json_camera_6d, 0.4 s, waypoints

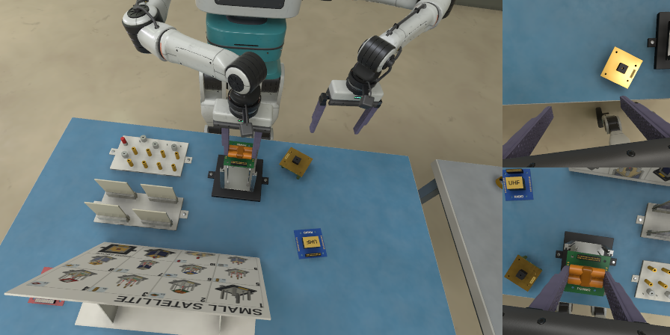R -29 -44 721, -8 51 86, -99 -11 -2, 63. L 255 -120 813, -8 51 86, -100 -2 -8, 128. Base. Camera 1603, 8 -51 -86
{"right": {"position": [-0.029, -0.044, 0.721], "rotation": [-0.086, 0.853, -0.515, -0.993, -0.113, -0.023], "gripper": 0.063}, "left": {"position": [0.255, -0.120, 0.813], "rotation": [0.025, 0.861, -0.509, -0.996, -0.021, -0.083], "gripper": 0.128}, "base": [0.000, 0.000, 0.000]}

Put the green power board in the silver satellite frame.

{"right": {"position": [-0.028, -0.037, 0.728], "rotation": [-0.085, 0.853, -0.516, -0.993, -0.113, -0.023], "gripper": 0.053}, "left": {"position": [0.255, -0.120, 0.814], "rotation": [0.025, 0.861, -0.509, -0.996, -0.021, -0.083], "gripper": 0.128}, "base": [0.000, 0.000, 0.000]}
